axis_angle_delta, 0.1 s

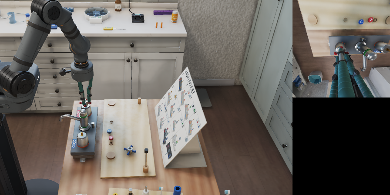R 368 83 137, 0 0 -100, 67 -75 0, 22. Base. Camera 532 -1168 1093, 9 79 -60, 100 -8 4

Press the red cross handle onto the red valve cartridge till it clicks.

position: 0.0 0.0 0.1; gripper: 3.2
base: 0.0 0.0 0.0
